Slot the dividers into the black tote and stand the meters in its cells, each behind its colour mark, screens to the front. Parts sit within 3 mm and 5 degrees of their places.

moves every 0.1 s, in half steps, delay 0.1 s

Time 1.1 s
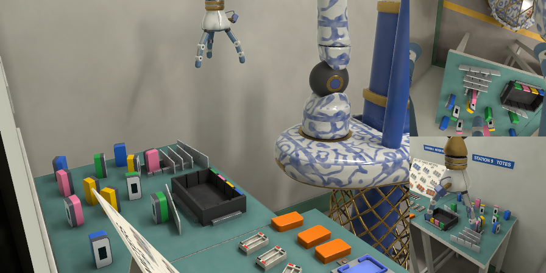C522 R506562563500600501527501404142t500418647i571541647m429541647e584491538

hold
R500494500t500506500i495497500m505497500
R500484500t500512500i490494500m510494500
R500484500t500511500i490494500m510494500
Rt500509499i491495499m509495499
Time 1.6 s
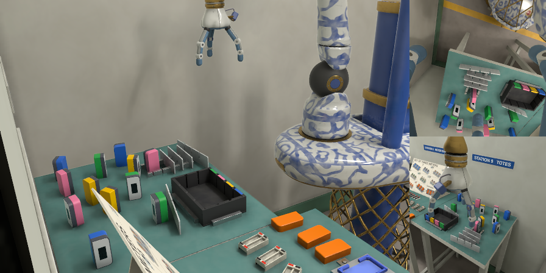C522 R506560563499600501527501404130t500427647i563537647m437537647e584490538

Rt500506500i491495500m509495500
Rt500505500i490495500m510495500
Rt500506500i490494500m510494500
Rt500507500i490494500m510494500
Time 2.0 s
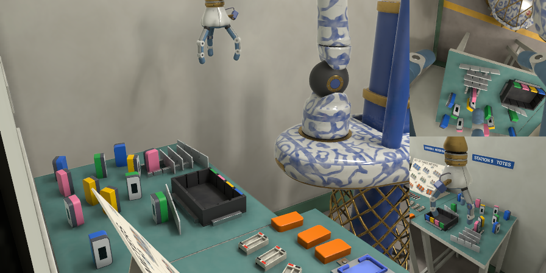C522 R506559563500600501527501404108t500435647i552531647m448531647e584490538

Rt500508500i490494500m510494500 E501501
Rt500508500i490494500m510494500 E512516
Rt500508500i490494500m510494500 E531544
Rt500508500i490494500m510494500 E550572
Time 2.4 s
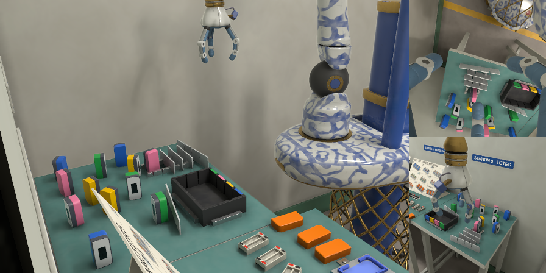C522 R506559563500600501527501404084t500444647i541524647m459524647e584490538

Rt500509500i489494500m511494500 E559584
Rt500510500i489494500m511494500 E552574
Rt500512500i489494500m511494500 E533547
Rt500512500i489494500m511494500
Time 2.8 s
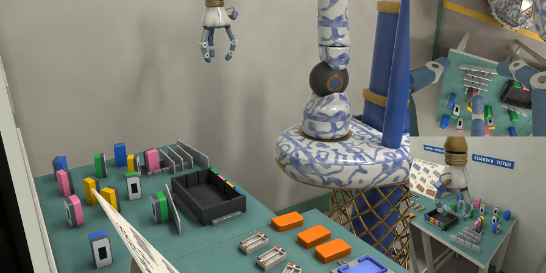C522 R506559563500600501527501404058t500456647i529517647m471517647e584490538

Rt500512500i489494500m511494500
Rt500513500i495497500m505497500
Rt500513500i495497500m505497500
Rt500512500
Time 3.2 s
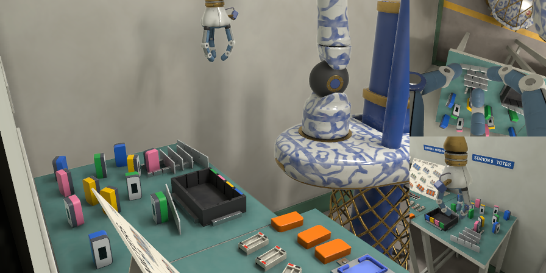C522 R506559563500600501527501404032t500471647i519511647m481511647e584490538

Rt500502499i494496498m506496498
R500496500t500505497i490494495m510494495
R500486500t500502500i501500500m499500500e500488500
R500472500i503502501m497502501e500470500
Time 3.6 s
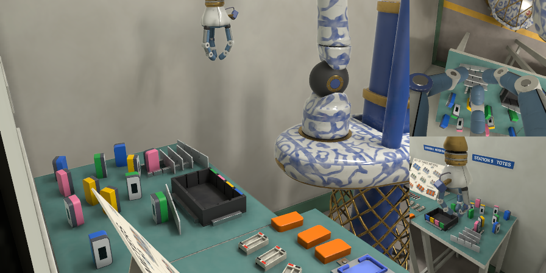C522 R506559563500600501526501404015t500479645i511507644m489507644e584490538

R500458500e500458500
R500450500e500456500
R500448500e500458500
R500454500e500458500
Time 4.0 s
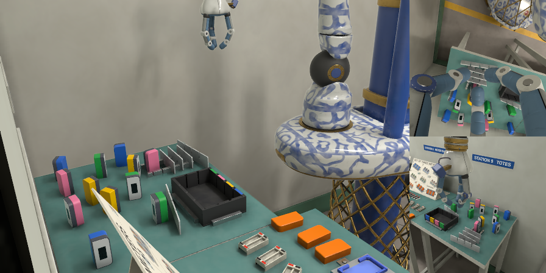C522 R506549563500600501527501404021t500481647i516509646m484509646e584483538

R500460500e500458500
R500466500e500458500
R500480500e498468500
hold
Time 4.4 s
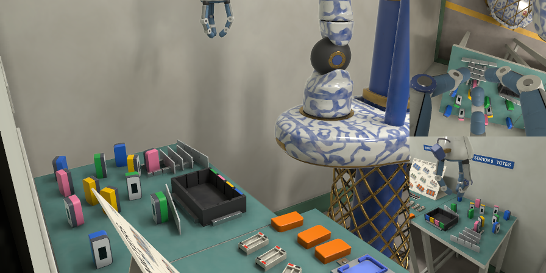C522 R506541563500600501527501404021t500481647i516509646m484509646e584474538

hold
hold
hold
hold
B503498503
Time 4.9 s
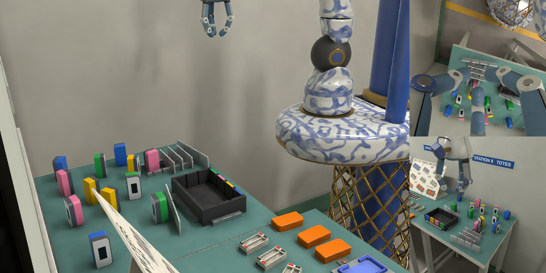C522 R506541563500600501527501404021t500481647i516509646m484509646e584472538

B511492511
B521484521
B530477529
B537472536
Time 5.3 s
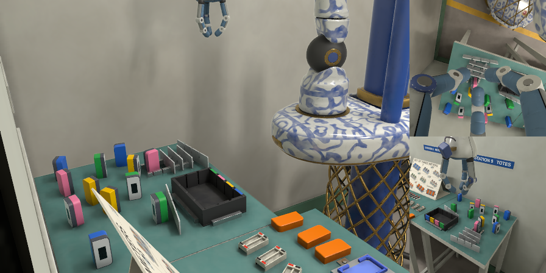C522 R501540562499600501530501404021t500481647i516509646m484509646e579472539

B540470539
B540471539
B537473536
B531477530
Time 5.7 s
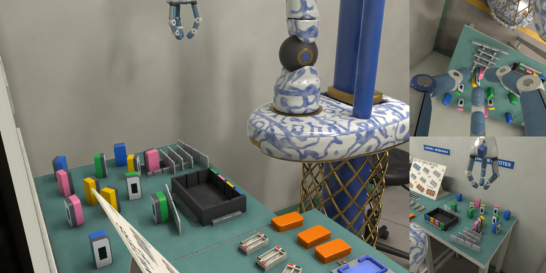C522 R479541558500600500540501408021t500481647i516509646m484509646e559472544

B522483522
B511491511
hold
hold
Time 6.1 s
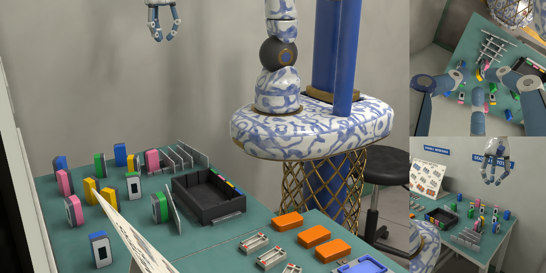C522 R466541554500600501546501411021t500481647i516509646m484509646e547472545

hold
hold
R500502500
R501518492500494500500
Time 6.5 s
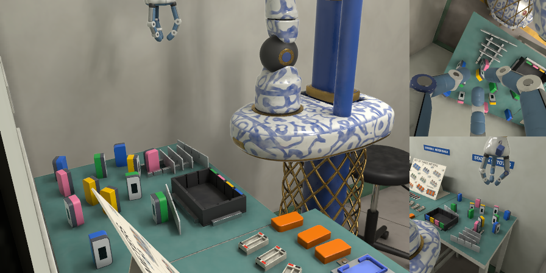C522 R466541554500600500546501411021t500481647i516509646m484509646e548472545

R499554472501482498500
R504600449502468494500
R522638432501454492500
R546658424498446493500
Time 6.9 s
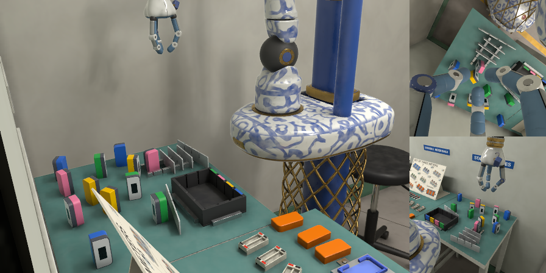C522 R467553548502600501557500418021t500481647i516509646m484509646e545472544

R569658430496446492500
R583640441496450492500
R579606458496458494500e480504496
R558564477497474497500
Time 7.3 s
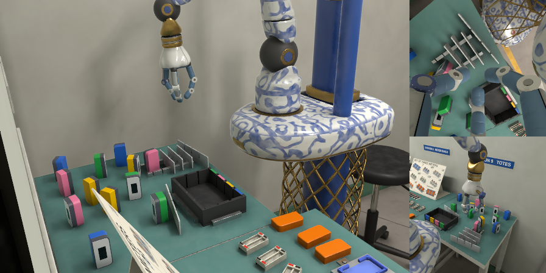C522 R480586533508600502584494446021t500481647i516509646m484509646e539473540

R528526492497488497500
R508506496
hold
hold
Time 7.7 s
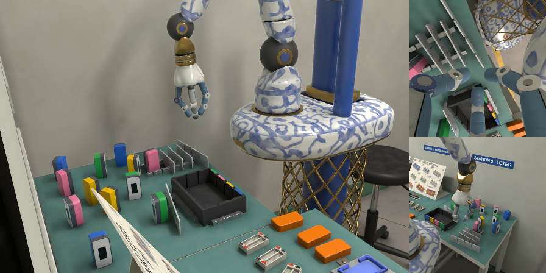C522 R488595530510599501590491458021t500481647i516509646m484509646e537473540

hold
R497546501501500503500t500501500
R497592501501500504500t500503499i497498499m503498499
R497604501500502506500t500510496i489493494m511493494
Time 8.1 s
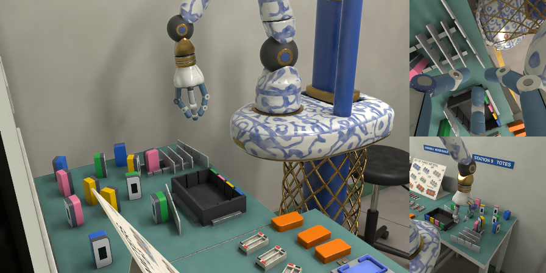C522 R488598530509600501590492458021t500481647i516509646m484509646e533474540

R499592504499502508500t500503499i497498499m503498499
R501570503499500508500t500508497i490494495m510494495
R499550502t500496502i505503503m495503503
R499526502i505503503m495503503
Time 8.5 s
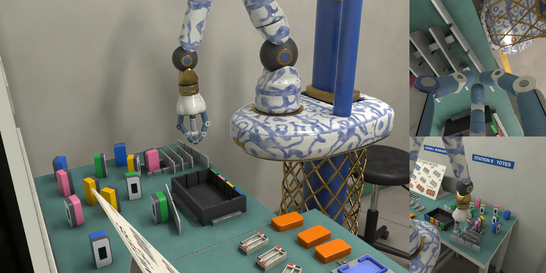C522 R487618530505600501590496457007t500487644i509505643m491505644e515481536

R500508500499500502500
hold
R500498500
hold
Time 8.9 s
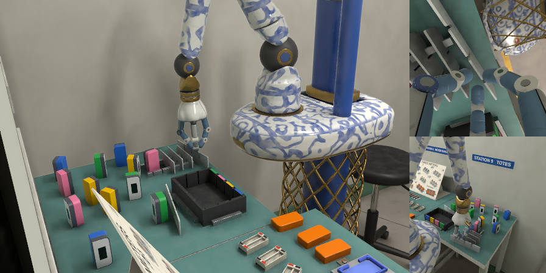C522 R487621530504600501590497458016t500484646i514508646m486508646e512482536

hold
R501512498
R501522496t500502500i498499500m502499500
R499524497t500504500i496498500m504498500
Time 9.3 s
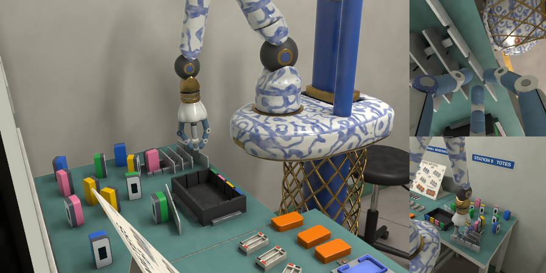C522 R487623530504600501590497458017t500483646i514508646m486508646e511483536

R500518500t500504500
R500512500t500504500i496498500m504498500
R500506500t500504500i496498500m504498500
R500502500t500504500i496498500m504498500
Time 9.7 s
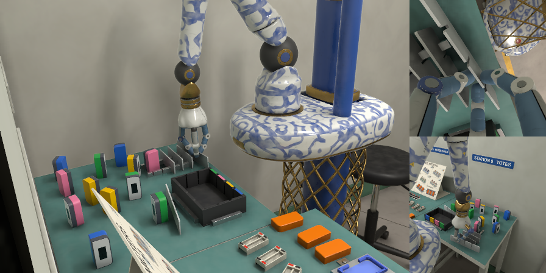C522 R487627530504600501590497458008t500488646i510506647m490506647e507486534

Rt500504500i500500499m504497500
Rt500499500m505497500
Rt500501500i497498499m502499499
Rt500513493i481489489m517491488
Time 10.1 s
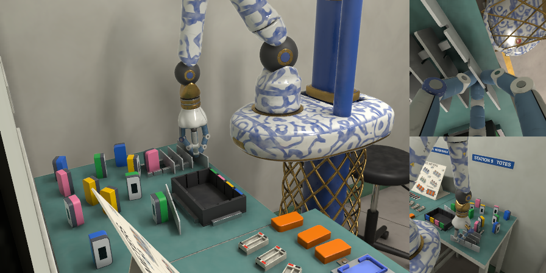C522 R487627530504600501590497458004t500490647i511506647m493503647e506486534

Rt500526483i467481473m530484472
Rt500532474i461477459m537480459
Rt500530476i462478460m536481461
R500496500m536481462
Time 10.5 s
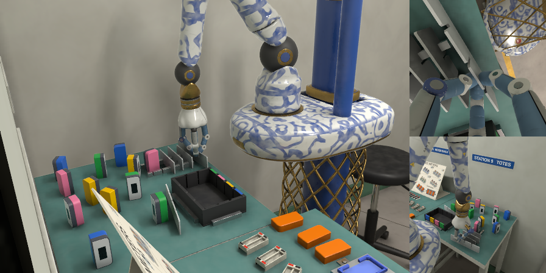C522 R487627530504600501590497458000t500494645i508505646m495502645e506486534

R500482500i463478461
R500464500
R500444500
R501436498
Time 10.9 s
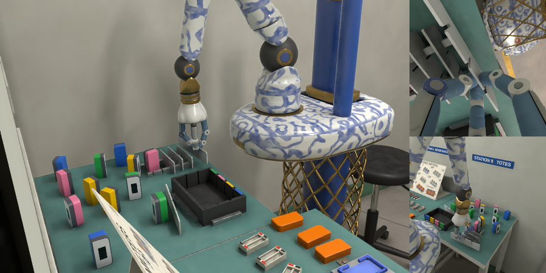C522 R487621530504600501591497458000t500494645i507505646m495502645e511483535

R502454486
R502478469498502499500
R503494438
R508498412500504500500
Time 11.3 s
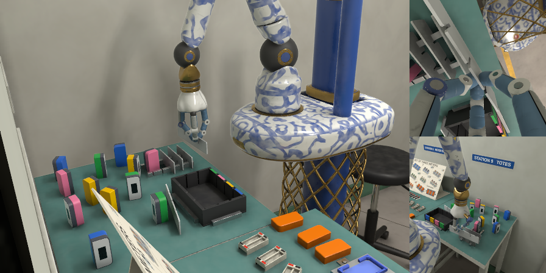C522 R487613523504600500590497457000t500494645i507505646m495502645e521478535

R511500394502504501500
R512500386500506500500
R513500384500506500500e501514439
R512500386500504500500
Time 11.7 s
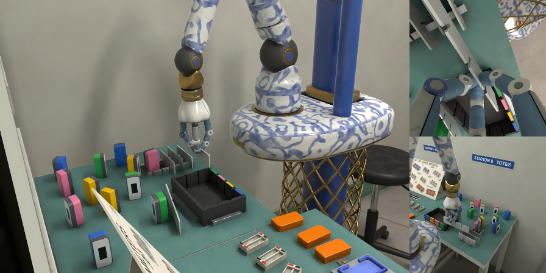C522 R490613502504600501588497453000t500494645i507505646m495502645e521480527

R511500384500504500500
R510500385498506499500
R511500390497506501500
R510500400499504502500
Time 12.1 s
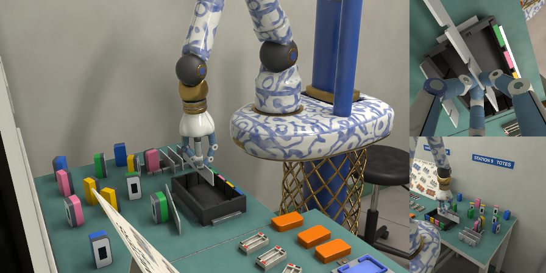C522 R492613477504600502587498450000t500494645i507505646m495502645e521484513

R508500425500502500500
R505500453498502499500
R501498477
hold
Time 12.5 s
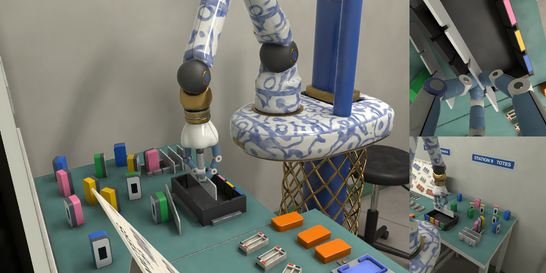C522 R494613462503600502586498448000t500494645i507505646m495502645e521488505

R500500500
hold
R499500502498500499500
R501498503490498499500
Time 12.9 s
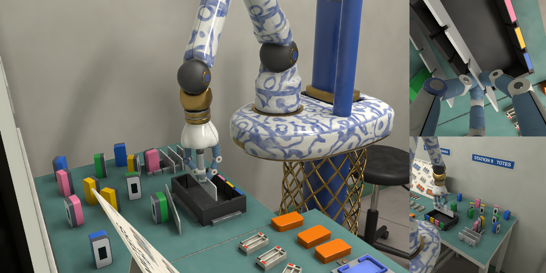C522 R494613462503600501586498448000t500494645i507505646m495502645e521488505

R501500504484496497500
R501502504488496498500
R499506502
R500510500
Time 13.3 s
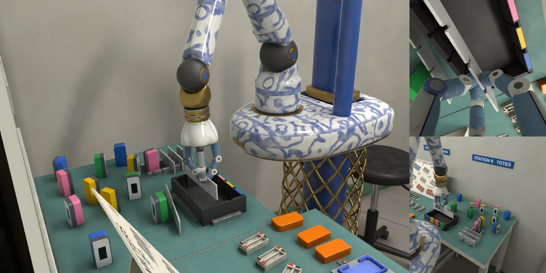C522 R494613462504600493587493451000t500494645i507505646m495502645e519487508

R500514500
R499510502
R499506504
R499508504
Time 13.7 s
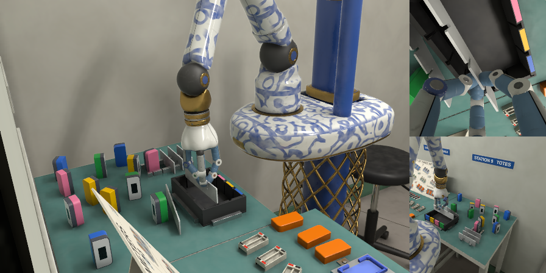C522 R494616462505600493587493451000t500494645i507505646m495502645e518488507

R499512502502500501500
R501518498506500502500
R501524496506500502500
R501526498505500504500
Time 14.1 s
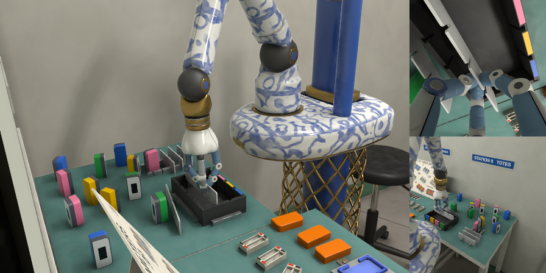C522 R494619462504600496587494451000t500494645i507505646m495502645e517490505

R501524498503500503500
R503522499
R500520500
R500514500
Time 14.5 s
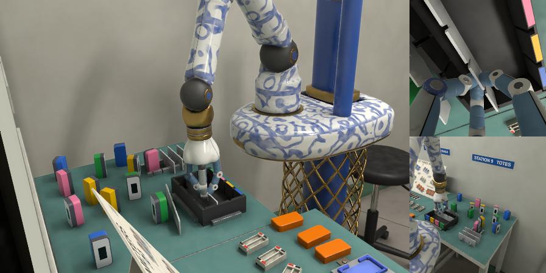C522 R494624462503600497587497451000t500494645i507505646m495502645e516493501

R500506500
hold
hold
R500500500t500516490i478487484m521489484
Rt500501500i499500500m501500500
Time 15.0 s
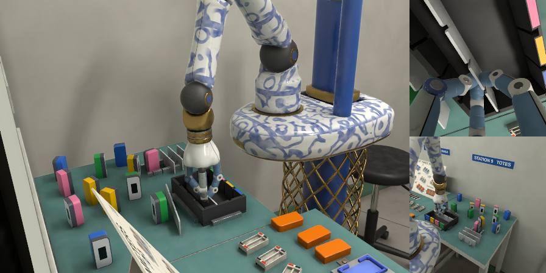C522 R494626462502600497587497451000t500494645i507505646m495502645e515494500

Rt500499500i501500500m499500500
Rt500499500i501500500m499501500
R498500499t500499499i501500499m499501499
Rt500498499i501501499m499501499
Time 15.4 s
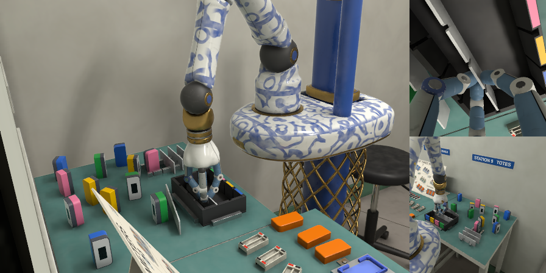C522 R494626462502600497587497451003t500491646i510507647m492503646e515494500

R498498499t500494500i505503499m493504500
R498498499t500493501i506503500m493505501
Rt500494501
Rt500496501i502501501m497503501
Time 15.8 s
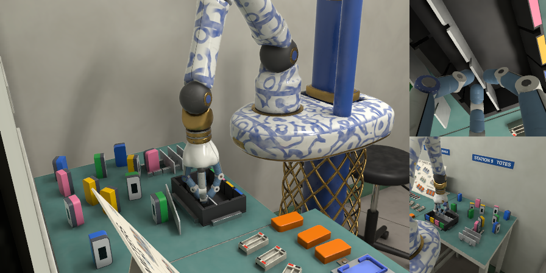C522 R493626462502600497587497451015t500485646i515509646m487507646e515494500

hold
hold
R498480499500504500500e515488505
R494458500500512500500i500499500
R483438501502532501500
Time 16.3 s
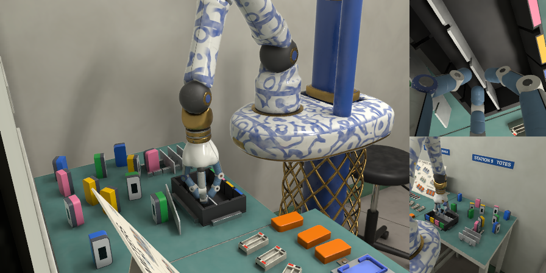C522 R493624462502600497586497449019t500482646i516510647m485508646e516493500

R470434503504556499500
R459454503504578499500
R451480503504592501500t500499500i501501500m498501500
R446494503504598501500
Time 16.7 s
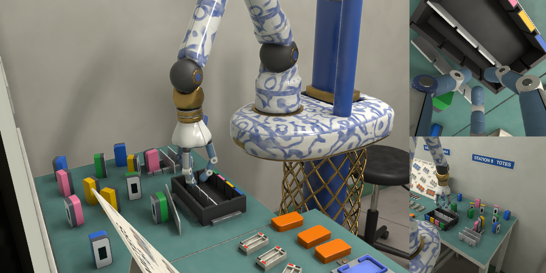C522 R487612462502600498560498420019t500482647i516509647m485508646e522488504

R448498504502596501500t500499500
R454500504501586503500
R463504503501570503500
R478520503501544503500
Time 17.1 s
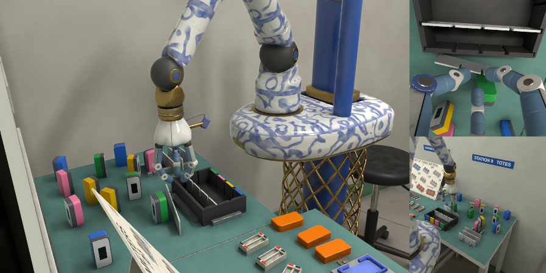C522 R476611463500600499495499400022t500481647i517510647m483509646e521491500

R489536503501520503500e494522475
R496544501
R500542500500500500500
R500526500
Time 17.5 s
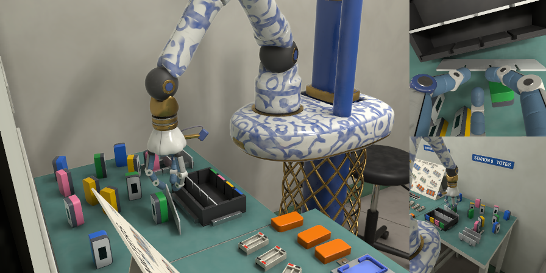C522 R473618464499600500474500403022t500481647i517510647m483509646e519496495

hold
R502500501
hold
R500502500
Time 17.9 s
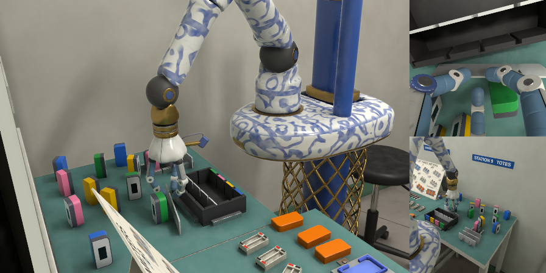C522 R473622464499600500474500403022t500481647i517510647m483509646e518497494

R500510500
R500518500t500503500i497498500m502499500
R500520500t500505500i495497500m504498500
R499518502t500505500
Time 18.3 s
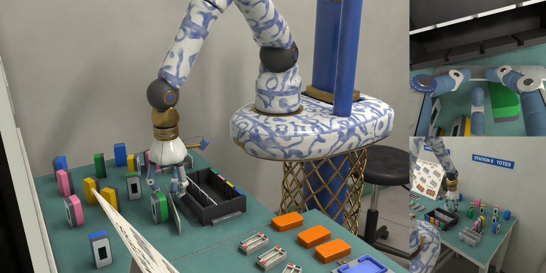C522 R473624464499600500474500403022t500482647i517510647m483509646e517499493

R499512502t500505500i495497500m504498500
R500506500t500505500i495497500m504498500
Rt500505500i495497500m504498500
Rt500505500i495497500m504497500
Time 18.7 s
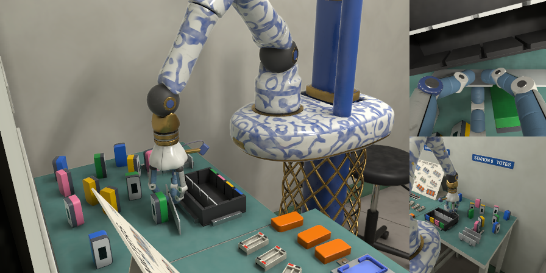C522 R473627464499600500474500403010t500488647i511506647m488507647e516500492

R502500501t500505500i495497500m505497500
Rt500506497i492495495m508495495
Rt500518488i477487481m524486482
Rt500528477i465481464m535480465
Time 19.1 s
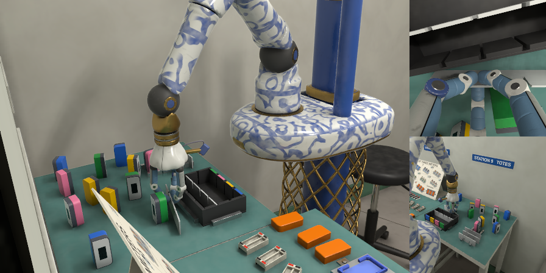C522 R473627464499600500474500403002t500492647i507504648m490506648e516500492

Rt500531475i463480460m537478461
hold
R500498500
R500486500m536478463
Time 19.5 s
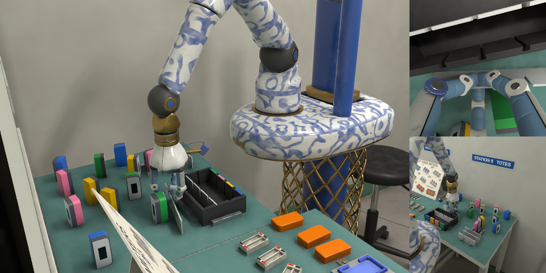C522 R473627464499600500474500403000t500494645i505502645m492505645e516500492

R500468500
R499448502
R503434503500498500500
R517442512498496499500
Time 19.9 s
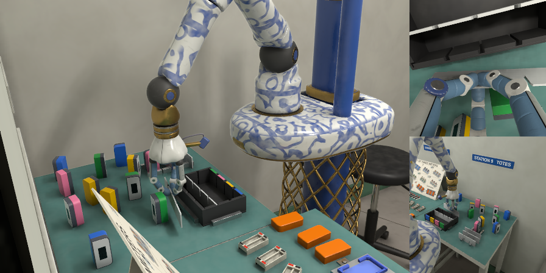C522 R473620464499600500474500403000t500494645i505502645m492505645e518497494

R535462522497492501500
R556482535499486502500
R574494545500484500500
R577502548500482500500
